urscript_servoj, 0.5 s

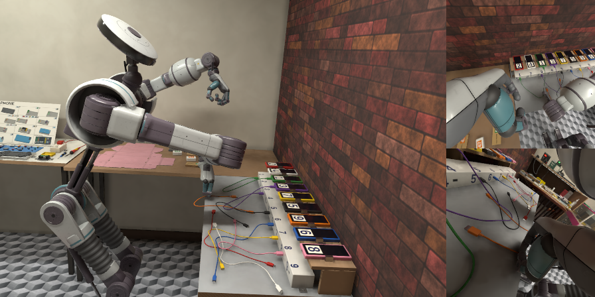R joints 99 -8 -107 95 -96 115 18, 443 182 3, 1 -4 -100, 1 -100 4, 0, tips 24 49 133, 28 65 135, 8 56 79. L joints 150 99 -98 115 -69 94 -140, 453 484 419, -34 -48 -81, -91 -6 42, 9, tips 24 -37 133, 26 -80 135, 9 -54 93. Torso joints 462. Base. Camera 435 -1366 707, 4 96 -28, 100 -2 6
servoj([1.7296, -0.1349, -1.8658, 1.6660, -1.6802, 2.0077, 0.3188]) # right
rq_move(255) # right
set_thumb([0.024, 0.049, 0.133]) # right
set_index([0.028, 0.065, 0.135]) # right
set_middle([0.008, 0.056, 0.079]) # right
servoj([2.6173, 1.7333, -1.7073, 2.0113, -1.1974, 1.6422, -2.4464]) # left
rq_move(235) # left
set_thumb([0.024, -0.037, 0.133]) # left
set_index([0.026, -0.080, 0.135]) # left
set_middle([0.009, -0.054, 0.093]) # left
set_torso([0.462])
set_base([0.000, 0.000, 0.0000])

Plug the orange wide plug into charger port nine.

servoj([1.7234, -0.1366, -1.8687, 1.6660, -1.6799, 2.0057, 0.3216]) # right
set_thumb([0.025, 0.049, 0.131]) # right
set_index([0.028, 0.066, 0.134]) # right
set_middle([0.008, 0.055, 0.084]) # right
rq_move(236) # left
set_index([0.025, -0.080, 0.135]) # left
set_base([0.000, 0.000, 0.0002])
